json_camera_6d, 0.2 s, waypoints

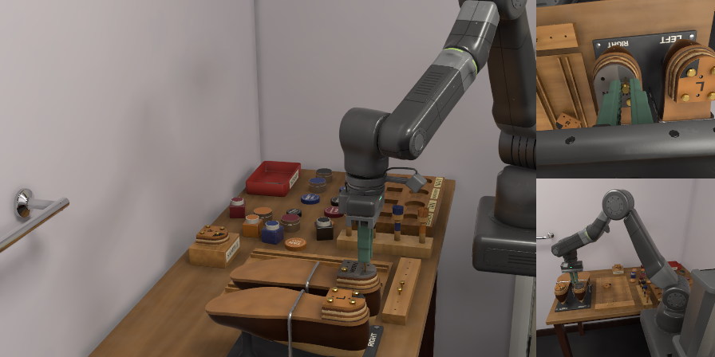R 171 132 1307, 3 94 35, -30 34 -89, 9. Base. Camera 783, -4 -94 -35
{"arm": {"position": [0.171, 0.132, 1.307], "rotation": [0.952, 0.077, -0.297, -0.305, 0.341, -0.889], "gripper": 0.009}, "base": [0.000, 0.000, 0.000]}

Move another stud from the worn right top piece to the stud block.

{"arm": {"position": [0.181, 0.106, 1.314], "rotation": [0.952, 0.076, -0.297, -0.305, 0.342, -0.889], "gripper": 0.000}, "base": [0.000, 0.000, 0.000]}
